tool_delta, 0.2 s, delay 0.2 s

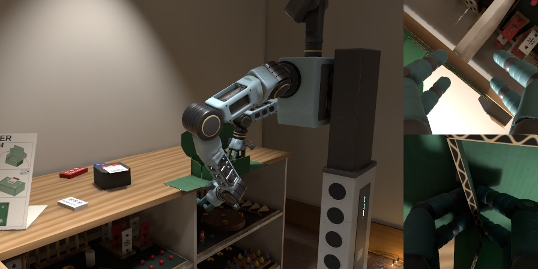R 155 453 1631, -14 99 -1, -63 -10 -77, 0, tips 18 -4 128, 19 11 128, -19 8 127, -19 -8 126. L 19 488 1316, -41 40 82, -52 63 -57, 50, tips 19 33 131, 19 -33 131, -19 -33 131, -19 33 131. Base. Camera 1230, 0 18 98, 100 0 0

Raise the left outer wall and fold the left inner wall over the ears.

R501500509500500500500t500511495i500489496m500491496r500506498 L497538524507486491501t500500500i500500500m500500500r500500500 B500500500
